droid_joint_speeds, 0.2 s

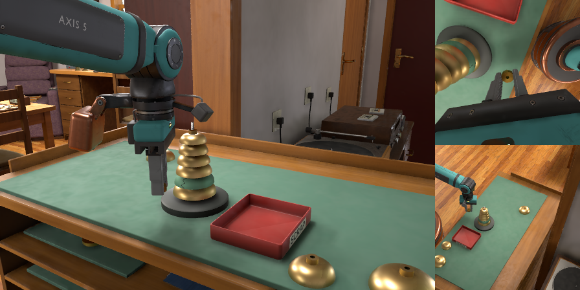R joints -4 -3 105 0 78 -111, 618 34 94, 0 0 -100, -91 -42 0, 23. Camera 137 -337 341, 85 45 -28, 47 -89 -1

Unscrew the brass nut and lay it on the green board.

[0.00, 0.00, 0.27, -0.01, -0.28, 0.51, 1.00]
